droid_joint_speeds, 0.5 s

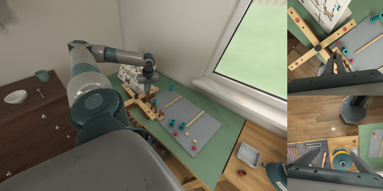R joints 112 48 -96 97 -74 99 -131, 603 -303 391, 0 0 -100, 0 100 0, 128. L joints 93 95 -105 122 83 -79 -83, 376 549 145, 0 0 -100, 94 -34 0, 11. Torso joints 722. Base. Head 62 45. Camera 92 72 690, 33 62 -71, 88 -47 0

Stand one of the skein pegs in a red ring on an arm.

[0.00, 0.00, 0.00, 0.00, 0.00, 0.00, 0.00, 0.00, 0.19, 0.27, 0.10, -0.33, 0.07, -0.26, -0.27, 1.00, 0.001, 0.000, 0.000, 0.000, 0.00, 0.00]
